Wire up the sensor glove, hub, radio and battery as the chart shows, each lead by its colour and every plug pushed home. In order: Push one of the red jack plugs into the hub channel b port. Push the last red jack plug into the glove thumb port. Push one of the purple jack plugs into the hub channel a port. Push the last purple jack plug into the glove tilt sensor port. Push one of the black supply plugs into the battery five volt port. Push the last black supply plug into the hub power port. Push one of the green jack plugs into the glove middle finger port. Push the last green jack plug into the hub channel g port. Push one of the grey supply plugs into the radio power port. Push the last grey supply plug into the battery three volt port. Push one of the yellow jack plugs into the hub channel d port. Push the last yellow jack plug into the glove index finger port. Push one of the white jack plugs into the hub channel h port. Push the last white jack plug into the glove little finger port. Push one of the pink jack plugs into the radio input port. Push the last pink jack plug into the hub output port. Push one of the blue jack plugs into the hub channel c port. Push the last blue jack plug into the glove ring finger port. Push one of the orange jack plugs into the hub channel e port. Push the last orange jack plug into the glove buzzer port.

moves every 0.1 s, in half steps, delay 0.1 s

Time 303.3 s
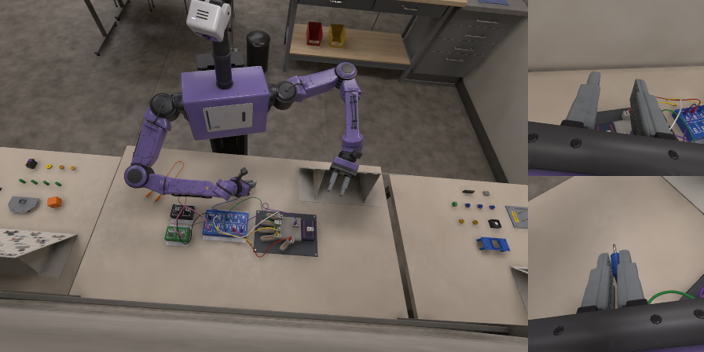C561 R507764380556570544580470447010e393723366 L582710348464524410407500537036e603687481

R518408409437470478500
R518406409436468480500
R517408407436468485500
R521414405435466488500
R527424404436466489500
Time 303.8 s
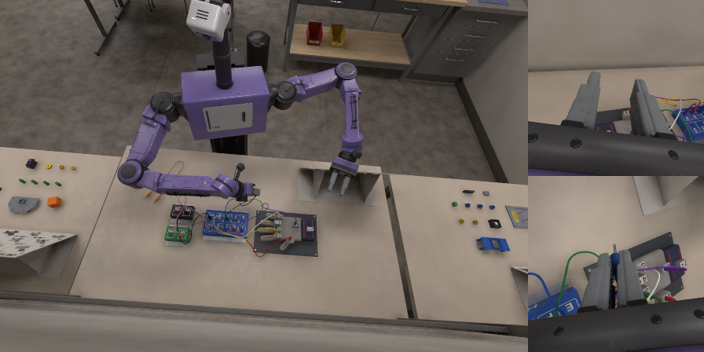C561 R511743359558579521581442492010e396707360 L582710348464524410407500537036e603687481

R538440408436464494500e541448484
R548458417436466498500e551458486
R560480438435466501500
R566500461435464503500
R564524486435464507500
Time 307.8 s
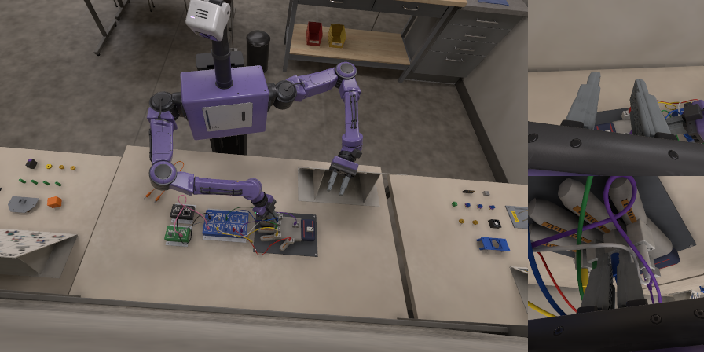C561 R532772340552578466555500583010e423705358 L582710348464524410407500537036e603687481

R501508502
R501500502
R501498502
hold
hold
hold
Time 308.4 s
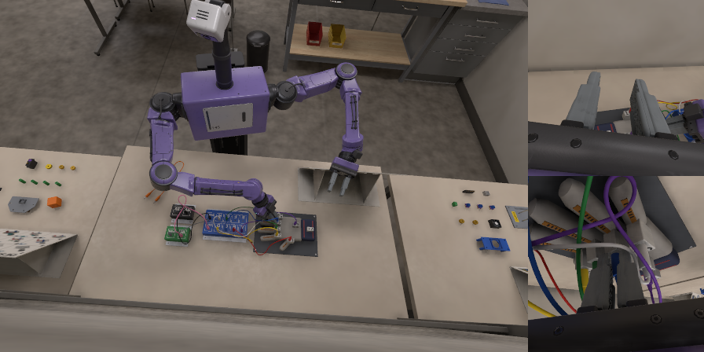C561 R533772340551579466555500583010e424704358 L582710348464524410407500537036e603687481

R501500502
R501502502500500500510
R501502502500500500509
hold
hold
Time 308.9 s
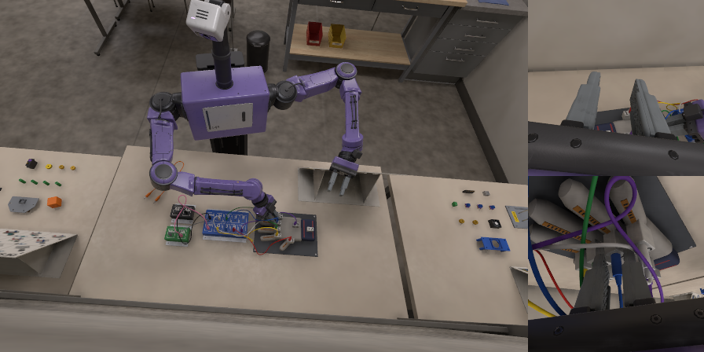C561 R533772340551579466555500583019e424704358 L582710348464524410407500537036e603687481

R500500500
R496494502
R492484506e490494498
R482466513e476484495
R473448519e464474494
R464430523501502497500
R459420525504506494505
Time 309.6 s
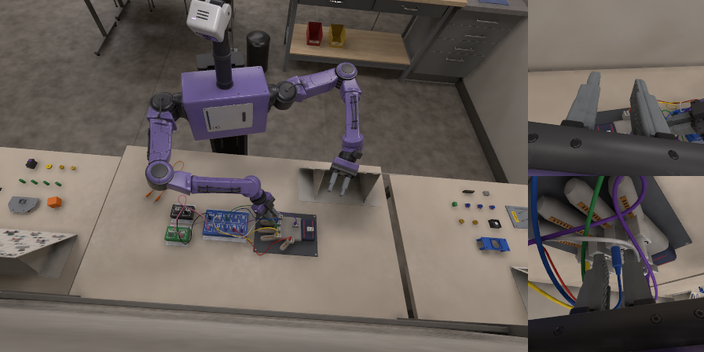C561 R528763343552579466555499583019e418700357 L582711348464524410407500537036e603687481

R458408519510514489500
R459400512518524481506e437472502
R464392503527534472500e436484505
R463390497535542465505e432496509
R456396489541548460500e425506514
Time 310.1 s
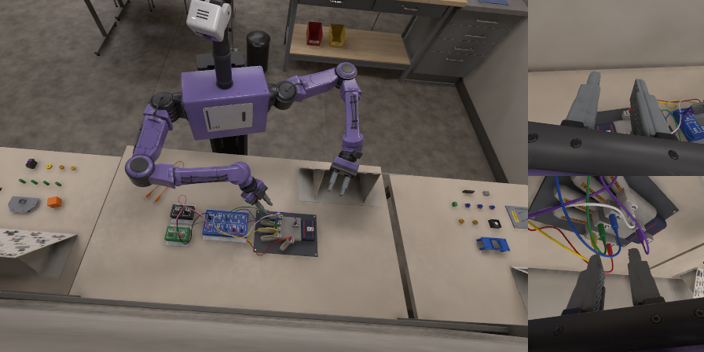C561 R519740346558575467569477569034e404694357 L582710348464524410407500537036e603687481

R445406485545550458500e417516520
R427426478548550456500e404526530
R411446472550550455500e394536543
R395464466551548457500e380540559
R387474463553546456500e382538573
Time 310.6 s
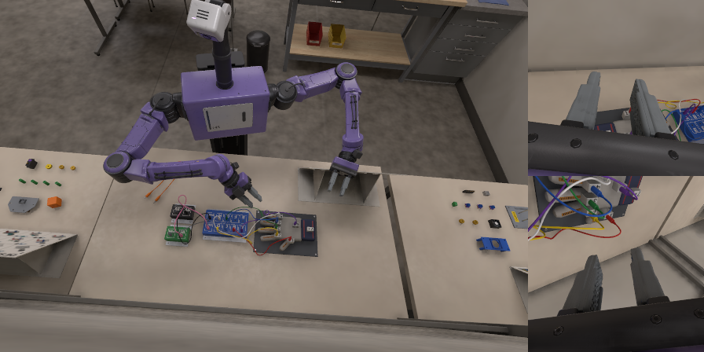C561 R504725342568566468573438528034e381700365 L582711348464524410407500537036e603687481

R382482463555544457500
R381484464557542457500
R381482464558540458500
R381482464560538458500
R381480464560536458500
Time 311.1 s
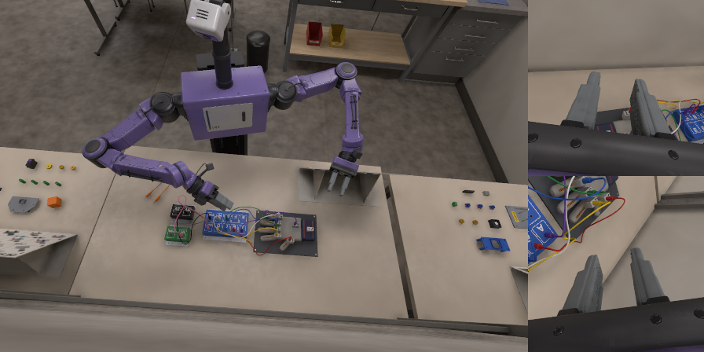C561 R475720333579554471545417468034e357702386 L582710348464524410407500537036e603687481

R381482464562536459500
R381482464565534460500
R380482462565530460500
R380480462565528460500
R380480462567526459500
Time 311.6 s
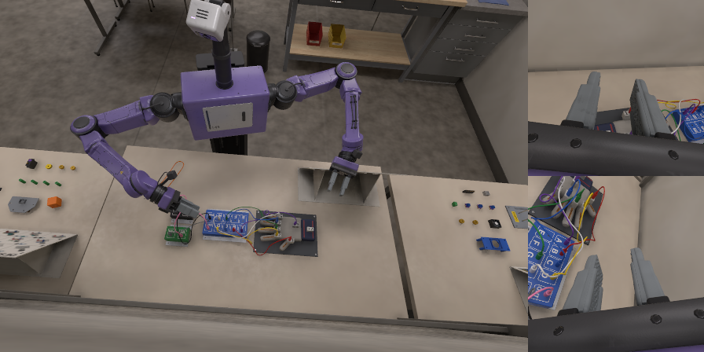C561 R451716327587543474510434426034e346695405 L582710348464524410407500537036e603687481

R378480463568524461500
R381480464568522461500
R389482467563518465500
R404484471557514470500
R429490479543510478500
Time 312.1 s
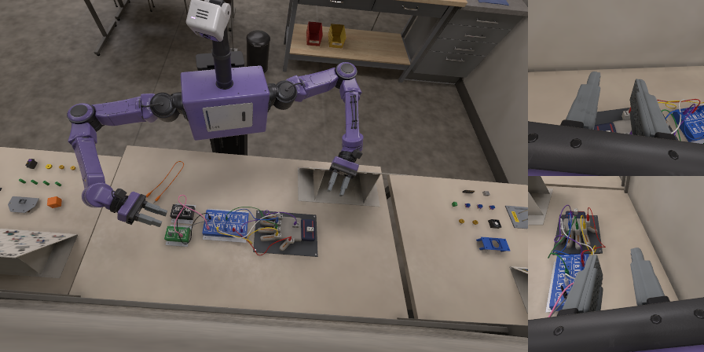C561 R424712319593529477482481403034e344692410 L582710348464524410407500537036e603687481

R454492486528506485500
R477496493
R490498498505502498500
hold
hold
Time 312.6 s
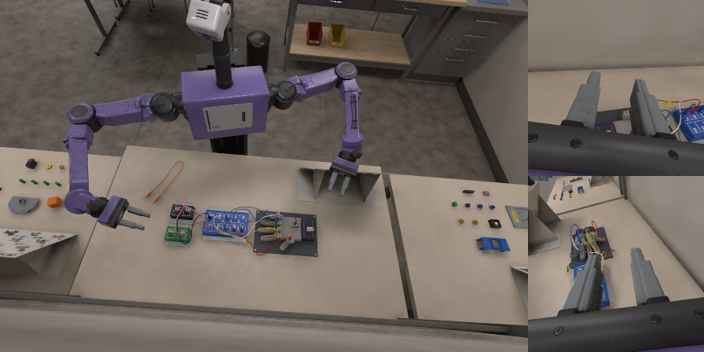C561 R416710316594524478477500403034e344692410 L582710348464524410407500537036e603687481

hold
B500500497
B500500489
B500500478
L497500499 B500500465
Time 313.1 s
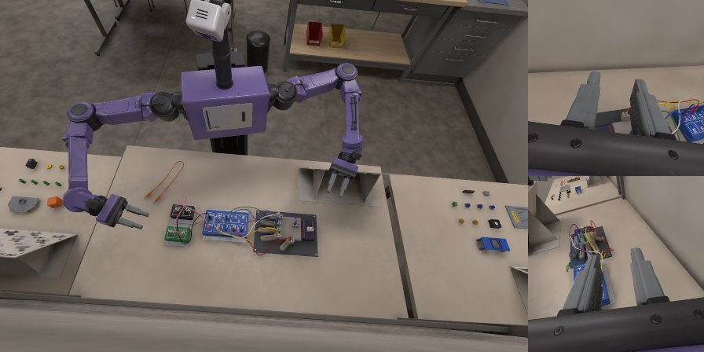C561 R412710318594525475474500403034e343692414 L579711345461524411408500540036e603687477

B500500454
R496500500 B500500444
L497498499 B500500436
R496500502 B500500429
L497500499 B500500424
